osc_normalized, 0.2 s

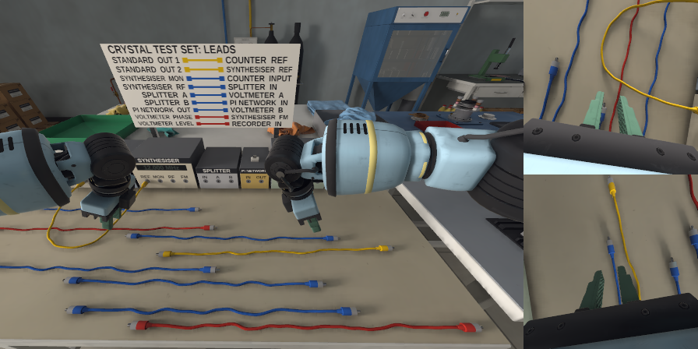R 528 -134 69, 0 -42 -91, -100 0 0, 24. L 537 384 70, 0 42 -91, 100 1 0, 24. Base. Head 0 37. Camera 226 -1 445, 80 0 -60, 0 -100 0

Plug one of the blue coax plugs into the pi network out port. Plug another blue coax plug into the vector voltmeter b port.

[0.000, 0.000, 0.000, 0.000, 0.000, 0.000, 0.57, 0.000, 0.000, 0.000, 0.000, 0.000, 0.000, 0.57, -0.001, -0.123, 0.000, 0.000, 0.000]
